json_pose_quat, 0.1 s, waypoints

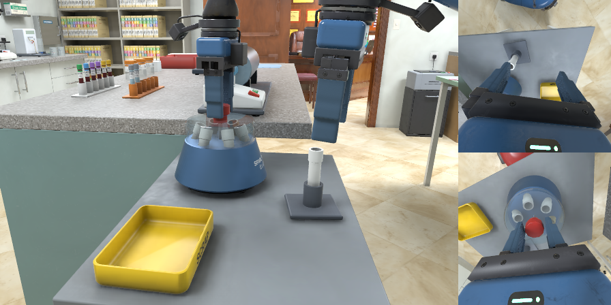R 609 43 142, 1 0 -100, 7 -100 0, 43. L 399 160 162, 6 -1 -100, 0 100 -1, 94. Base. Camera 345 634 271, 37 -88 -31, -92 -38 0
{"right": {"position": [0.609, 0.043, 0.142], "rotation": [0.002, 0.999, 0.035, 0.003], "gripper": 0.043}, "left": {"position": [0.399, 0.160, 0.162], "rotation": [0.032, 0.000, 0.999, -0.007], "gripper": 0.094}, "base": [0.000, 0.000, 0.000]}

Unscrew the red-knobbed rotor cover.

{"right": {"position": [0.609, 0.043, 0.141], "rotation": [0.003, 0.977, -0.212, 0.002]}, "left": {"rotation": [0.030, 0.000, 1.000, -0.004]}}
